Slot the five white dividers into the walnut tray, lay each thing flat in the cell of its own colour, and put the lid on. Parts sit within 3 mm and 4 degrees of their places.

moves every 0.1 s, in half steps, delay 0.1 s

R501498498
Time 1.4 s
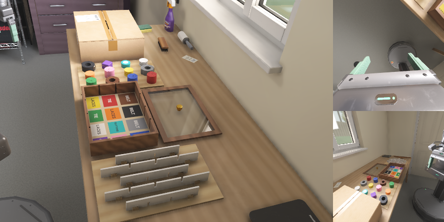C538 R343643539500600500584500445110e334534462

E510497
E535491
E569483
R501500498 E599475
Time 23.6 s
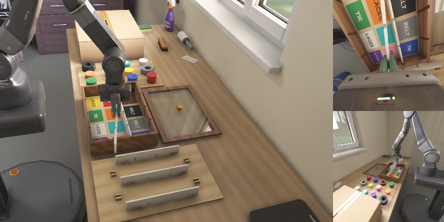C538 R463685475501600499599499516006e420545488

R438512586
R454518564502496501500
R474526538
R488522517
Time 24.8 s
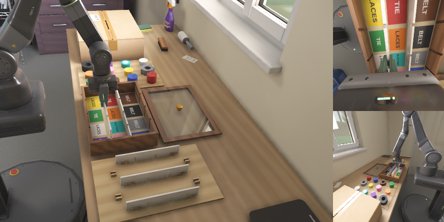C538 R449692495500600500595500530005e418546502

R498516499
R498520499
R498528499
R498534499
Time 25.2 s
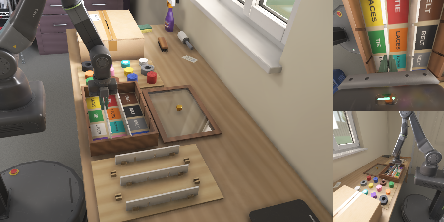C538 R449696495500600500595500530005e422548503

R500536500
R500536500
R498532499
R497524501
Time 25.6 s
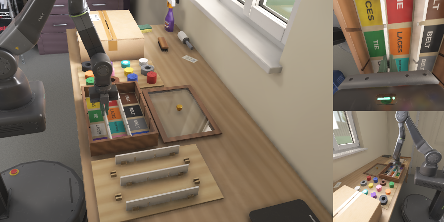C538 R449704495500600500595500530005e430555506

R497514501
R498498499
hold
hold
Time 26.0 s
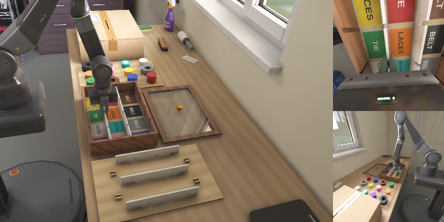C538 R449706495500600500595500530005e432557507

hold
hold
R498498499500500500525
hold
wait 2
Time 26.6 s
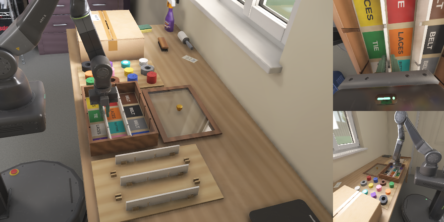C538 R449706495500600500595500530024e432557507

hold
R498488499
R498470499
R498450499
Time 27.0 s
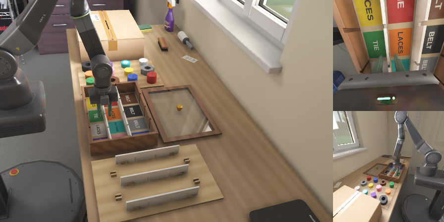C538 R449704495500600500595500530030e431556507

R498432499
R509420486500512500500
R525416464500528500500
R541436444500548500500
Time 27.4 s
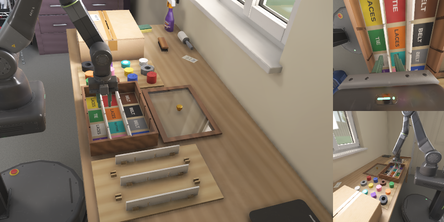C538 R451689493500600500597500524030e419546501

R551468433500562500500
R554492430500570500500
R554498430500572500500
R552500431499574502500
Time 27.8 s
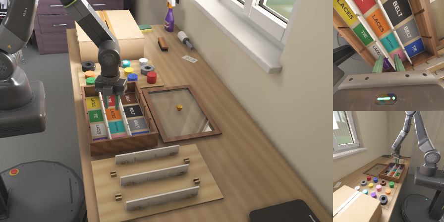C538 R461683479500600501597500477030e416543491

R552500431499574502500
R552500431498572499500
R552498431498572499500
R552500431498570499500
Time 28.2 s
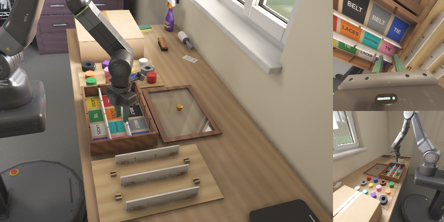C538 R473683463500600500571500430030e423547482

R552500429500566500500
R552498431500552500500
R548498434498534499500
R539498448498516499500
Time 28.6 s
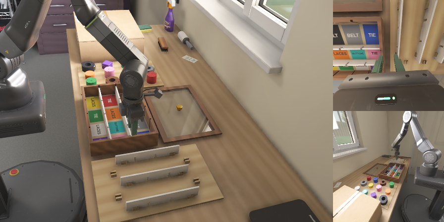C538 R484683448499600501534501406030e430552474

R527498465
R514498479
R505498493501500498500
hold
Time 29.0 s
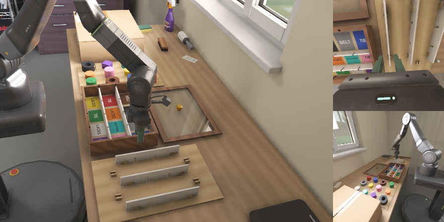C538 R490683441499600500530500405030e433556469

hold
R499502502498500499500
R509516505
R522536510
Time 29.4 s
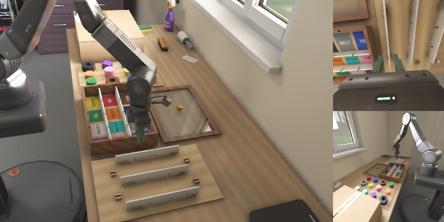C538 R490684441500600500530500405030e434556469

R533562514
R540578514498500499500
R526580511
R511570506
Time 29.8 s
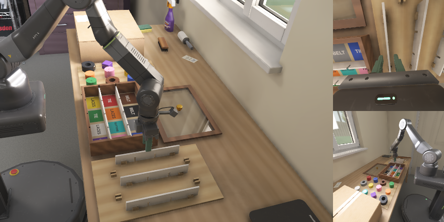C538 R498698443500600499530499405030e443566470

R502550501
R500534500
R497516501
hold
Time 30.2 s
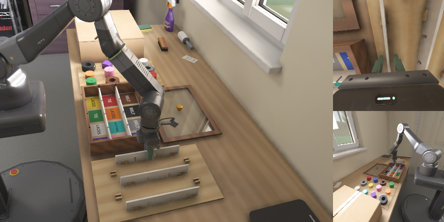C538 R499708444500600499530499405030e450574469

hold
hold
R498498499500500500470
hold
hold
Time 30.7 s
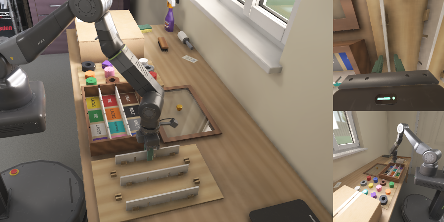C538 R498708444500600499530499405030e450575469

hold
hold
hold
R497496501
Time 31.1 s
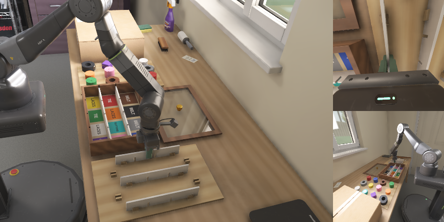C538 R498708444500600499530499405005e450575469

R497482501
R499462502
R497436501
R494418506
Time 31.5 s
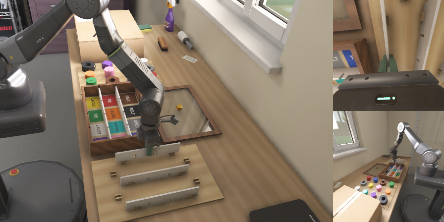C538 R499703444500600499530499405006e448572469

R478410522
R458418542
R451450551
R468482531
